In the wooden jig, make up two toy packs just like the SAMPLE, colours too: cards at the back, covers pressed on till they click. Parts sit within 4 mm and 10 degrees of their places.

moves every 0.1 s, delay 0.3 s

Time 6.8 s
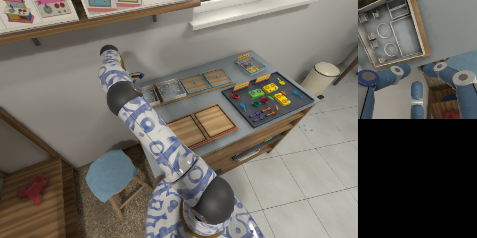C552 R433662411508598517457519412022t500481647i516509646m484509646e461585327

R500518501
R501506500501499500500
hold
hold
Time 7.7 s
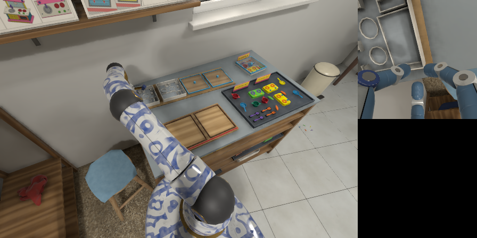C552 R432679413508598519462521410022t500481647i517509646m484510646e459594330

R500516499
R500515499
R500513500
R500508500
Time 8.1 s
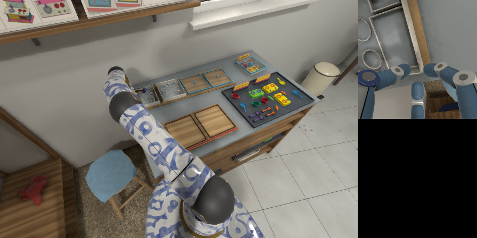C552 R432684412509598519461521410022t500481647i517509646m484510646e458596330

R500503500
hold
Rt500503500i498499500m502499500
Rt500505500i496498500m504498500
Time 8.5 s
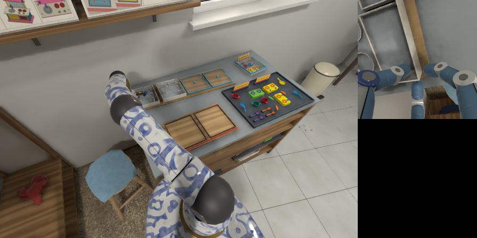C552 R432689412509598519461521410022t500481647i517509646m484510646e457600330

Rt500505500i496498500m504497500
Rt500505500i495498500m504497500
Rt500505500i495498500m504497500
Rt500505500i495498500m504498500
Rt500505500i495497500m505498500
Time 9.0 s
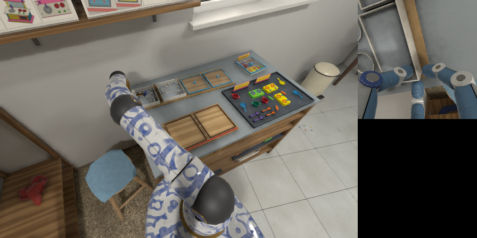C552 R432689412508598519461521410015t500485647i514507647m487508647e457600330

Rt500505500i495497500m505497500
Rt500501499i498499499m502499499
Rt500513492i483490488m516490488
Rt500524483i470483473m529483474
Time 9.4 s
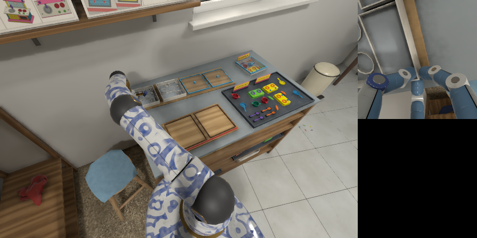C552 R432689412508598519461521410004t500491647i509505647m491505647e457600330

Rt500531476i464479462m536479463
Rt500530477i465480464m535480465
R500498500t500529478m534480466
R500489500
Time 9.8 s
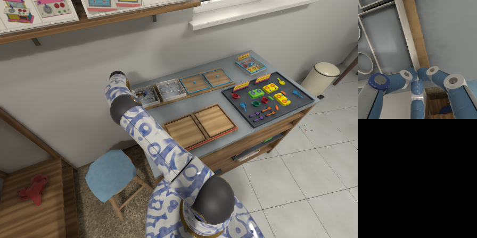C552 R432689412508598519461521410000t500493646i506504646m493504645e457600330

R500478500
R500466499
R500457500
R501455500
R501460500
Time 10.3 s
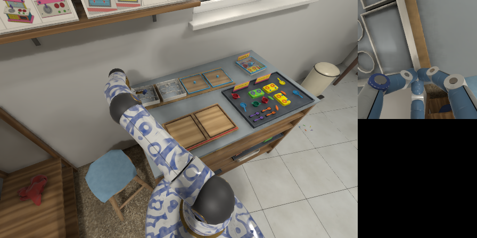C552 R432685412508598519461520410000t500494645i506504645m494504645e458597330

R501475500
R500491500
hold
hold
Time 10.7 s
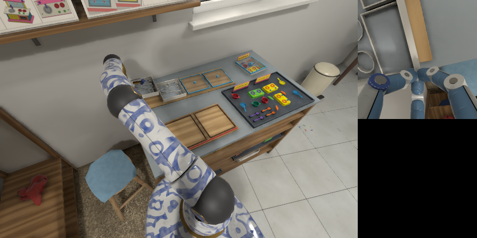C552 R432667412508598519461520410000t500494645i506504645m494504645e460587328

R500499500501500500500
B500495500
B500487500
Ri466479465 B500477500
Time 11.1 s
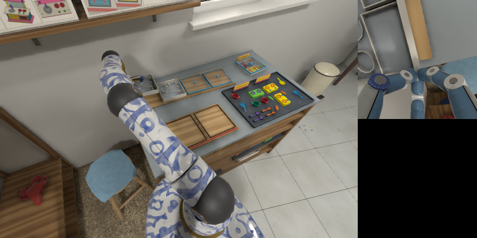C552 R432665412508598519461520410000t500494645i506504645m494504645e460587328

B500468500
R501500500 B500459501
B499452501
B499447500
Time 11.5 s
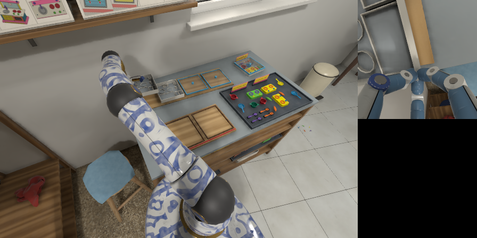C552 R433665412508598519461521410000t500494645i506504645m494504645e460587328

B500443500
B500439501
B499438501
B499438500
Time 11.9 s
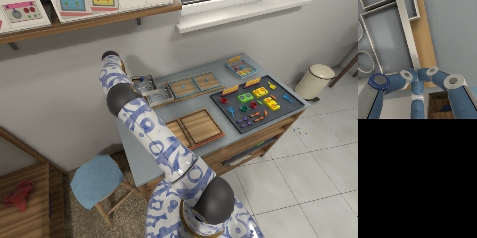C552 R432665412508598519461521410000t500493645i506504645m494504645e460587328

B499440500
B500444500
B500449500
B500456501
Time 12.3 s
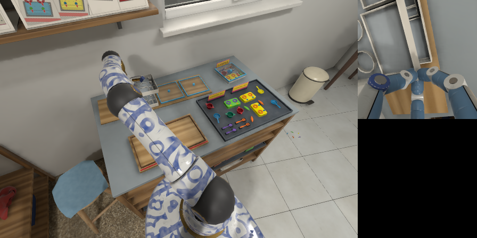C552 R432665412508598519461521410000t500493645i506504645m494504645e460586328

B499464501
B499472500
B500481500
B500491500
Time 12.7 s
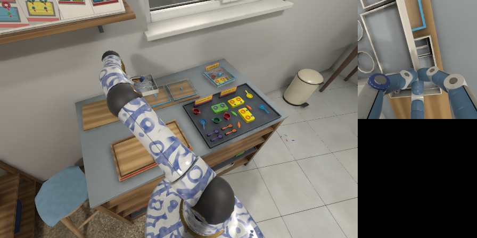C552 R432665412508598519461521410000t500493645i506504645m494504645e460587327

hold
hold
hold
R503500489
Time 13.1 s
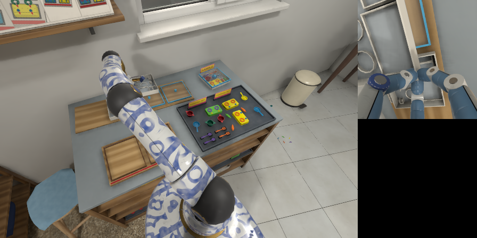C552 R432665412508598519461521410000t500493645i506504645m494504645e460586327

R507499475t500529477i467478465
R511498461501499500500
R515499452
R518500444500499499500e500461457
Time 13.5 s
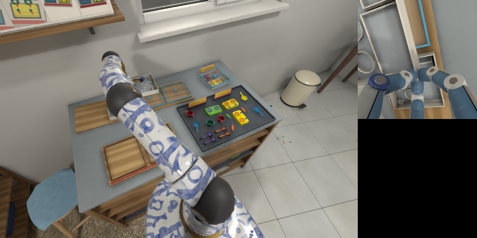C552 R433665410508598519461521410000t500493645i506504645m494504645e460584325

R519500439499498499500e504463456
R519499437e509465458
R520499437500499499500m533480467e513468459
R520499438500499498500e515471460
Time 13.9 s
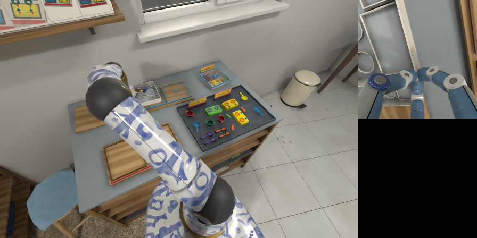C552 R439665391507598520462521410000t500493645i506504645m494504645e459567310

R520499438499498498500e518474462
R520500438e520477463
R519502439499499499500e521481465
R517511446500499499500e514489473
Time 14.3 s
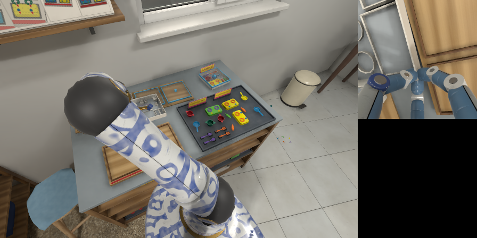C552 R448665364507598520464521409000t500493645i506504645m494504645e465552292

R514522457500499499500e502498485
R508530475e489507500
R503530490e483512511
R500519498e488509511
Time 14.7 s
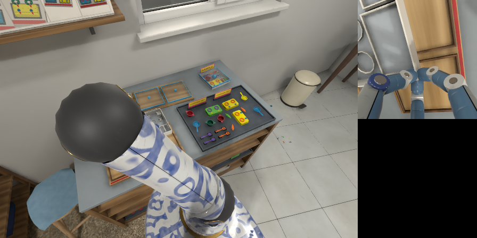C552 R456667339506598520466521408000t500493645i506504645m494504645e473544278

R500506499e496503505
Re500500501
hold
hold
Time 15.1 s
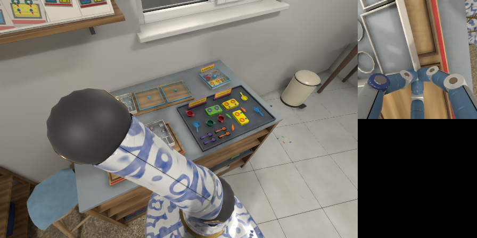C552 R458678332507598520467521408000t500493645i506504645m494504645e468547279

hold
R509503499501499500500
R519508498503499500500
R522509498504499500500
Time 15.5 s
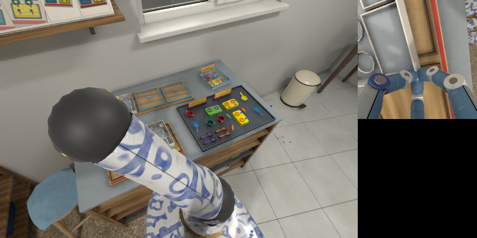C552 R458678332507598520467521408000t500493645i506504645m494504645e468547280

R520508498503499499500
R512509498502499499500
R504510498
R500509498
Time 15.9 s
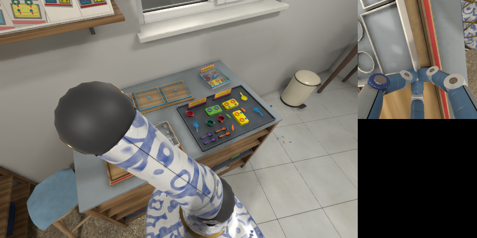C552 R465681331507597523468524408000t500493645i506504645m494504645e469547282

R499506498
R499503496
R498501494
R497500493500500501500
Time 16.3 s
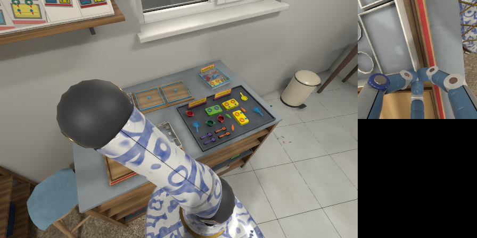C552 R467685330507597524469525408000t500494645i506504645m494504645e468549285

R497500493499500501500
R499499495498500501500
R501499498497500501500
R502499502497500501500
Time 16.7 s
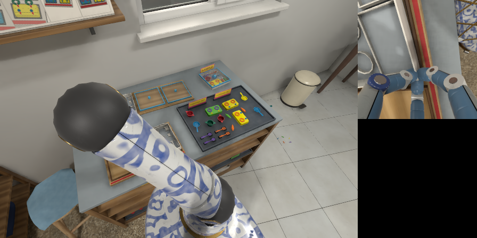C552 R466686328507597524469525408000t500493645i506503645m494503645e467549284

R503499504t500524484i474483477m526484478
R502499503499500500500t500509496i490493494m510494494
Rt500499500i500499500m500499500
Rt500499500i501500500m499500500
